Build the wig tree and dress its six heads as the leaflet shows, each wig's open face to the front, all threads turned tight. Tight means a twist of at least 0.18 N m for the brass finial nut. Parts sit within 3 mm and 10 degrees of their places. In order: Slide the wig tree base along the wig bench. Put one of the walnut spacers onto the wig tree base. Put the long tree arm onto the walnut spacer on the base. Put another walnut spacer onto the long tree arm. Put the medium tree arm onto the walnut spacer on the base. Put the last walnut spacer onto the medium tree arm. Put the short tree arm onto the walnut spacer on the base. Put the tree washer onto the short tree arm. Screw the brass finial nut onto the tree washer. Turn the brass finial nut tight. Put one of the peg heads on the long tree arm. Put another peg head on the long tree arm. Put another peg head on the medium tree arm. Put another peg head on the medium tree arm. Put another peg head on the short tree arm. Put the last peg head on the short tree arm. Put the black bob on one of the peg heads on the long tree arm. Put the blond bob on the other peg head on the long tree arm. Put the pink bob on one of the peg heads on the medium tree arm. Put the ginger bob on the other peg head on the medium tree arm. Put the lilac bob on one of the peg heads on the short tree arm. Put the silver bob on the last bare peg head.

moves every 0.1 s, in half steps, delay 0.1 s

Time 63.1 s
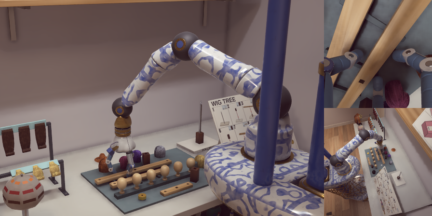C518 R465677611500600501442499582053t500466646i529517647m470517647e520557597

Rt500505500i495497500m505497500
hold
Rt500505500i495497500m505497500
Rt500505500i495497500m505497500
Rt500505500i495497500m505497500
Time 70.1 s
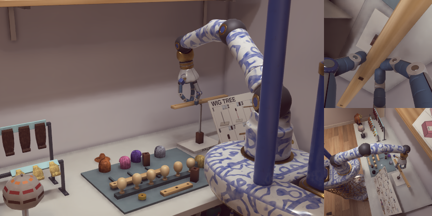C518 R532631690516599503437508577018t500472647i507508643m493508642e562549621

R500528500
R500542500
R501556498m500489497
R501564498
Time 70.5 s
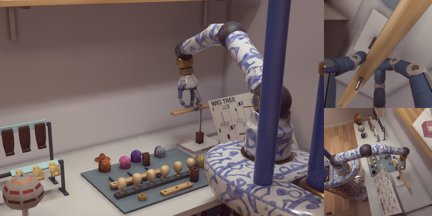C518 R532638690516599503437508577018t500472647i507508643m492508642e561551622

R500566500502500501500
R500566500
R501566498
R501562498
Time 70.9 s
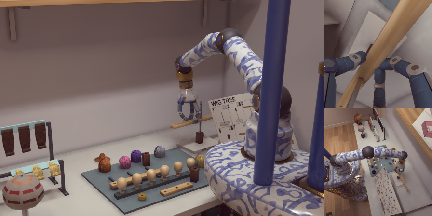C518 R532654690516599503437508577018t500472647i507508643m492508642e560557625

R500556500
R500542500
R500528500
R500512500t500520492i499487496m499488497
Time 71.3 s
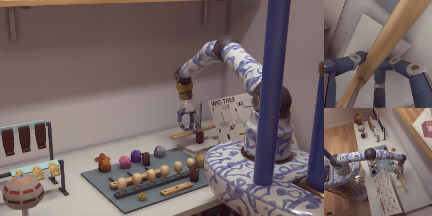C518 R532665690516599503437508577018t500472647i508508643m492508642e559564627

hold
hold
R500500500500502500500
R500500500500504500500
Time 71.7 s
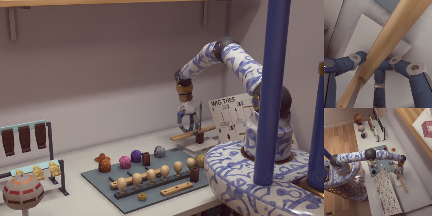C518 R532666690516599503437507578018t500472647i507508643m492508642e559565627

hold
hold
Rt500515494i497494497m501495498
Rt500505498i500497499m500497499
Rt500499500i501500500m499500500
